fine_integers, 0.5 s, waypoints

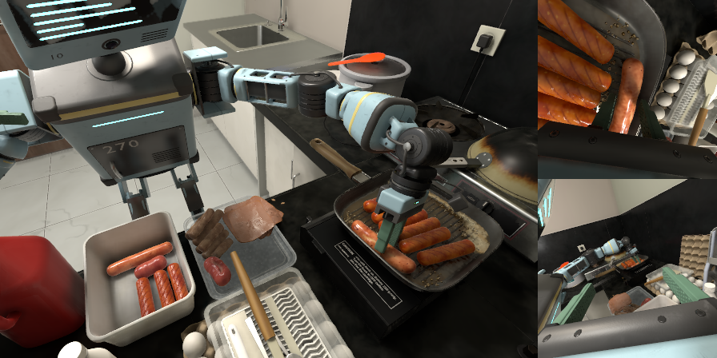R 383 -180 397, 39 92 -7, 92 -39 -4, 110. L 685 424 145, 21 -29 -93, 22 -92 34, 38. Camera 911 63 640, -69 30 -66, 41 91 -2
38281,-17975,39714,-15716,-9982,-14290,11000,68495,42432,14508,27839,3578,2555,3766

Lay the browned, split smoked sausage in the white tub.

38292,-17964,39708,-15715,-9981,-14290,11000,68462,42444,13698,27838,3579,2554,2168
